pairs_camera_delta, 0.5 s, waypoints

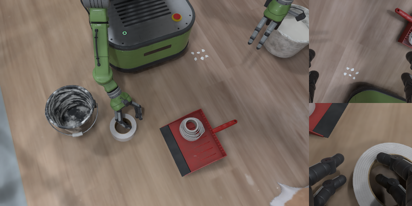R -98 82 1112, 45 78 43, -73 60 -32, 46, tips 18 -31 147, 18 31 147, -18 31 147, -18 -31 147. L 427 -270 951, -6 53 85, -65 62 -43, 126, tips 18 74 147, 18 -74 147, -18 -74 147, -18 74 147. Camera 1101, 7 -41 -91

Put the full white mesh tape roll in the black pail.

R: position x=+0 y=+0 z=+0 grip=-22 thumb thumb_x=+0 thumb_y=+16 thumb_z=-1 index index_x=+0 index_y=-7 index_z=+1 middle middle_x=+0 middle_y=-23 middle_z=-5 ring ring_x=+0 ring_y=+23 ring_z=-5 | L: position x=+0 y=+0 z=+0 rotation rx=+0.0 ry=+0.0 rz=+0.0
